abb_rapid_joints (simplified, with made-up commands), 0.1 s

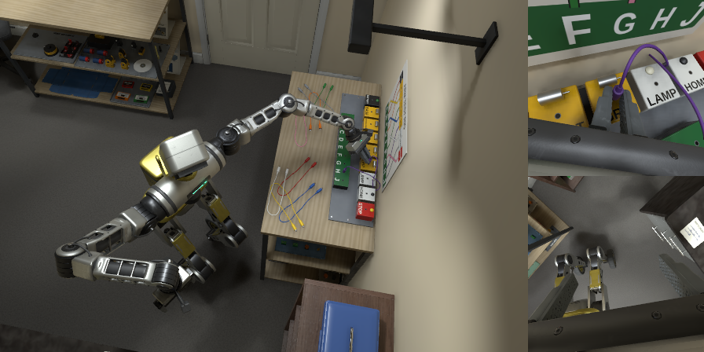R joints -7 126 31 108 -50 96 -148, 339 -318 335, 0 0 -100, 0 -100 0, 110. L joints 91 83 -116 53 -29 35 -63, 476 682 82, 75 0 -66, 0 -100 0, 12. Torso joints 327. Base. Camera 718 -395 1634, -30 39 -87, 76 65 3
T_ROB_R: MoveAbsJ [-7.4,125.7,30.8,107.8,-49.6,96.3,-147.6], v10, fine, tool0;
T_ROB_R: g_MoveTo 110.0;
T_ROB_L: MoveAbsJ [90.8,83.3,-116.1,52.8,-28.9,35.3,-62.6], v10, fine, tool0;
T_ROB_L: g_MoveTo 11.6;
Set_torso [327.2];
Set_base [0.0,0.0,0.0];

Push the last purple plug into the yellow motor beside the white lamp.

T_ROB_R: MoveAbsJ [-7.4,125.8,30.8,107.8,-49.6,96.3,-147.6], v10, fine, tool0;
T_ROB_L: MoveAbsJ [87.7,82.2,-115.7,51.5,-24.5,34.6,-65.9], v150, fine, tool0;
T_ROB_L: g_MoveTo 0.4;
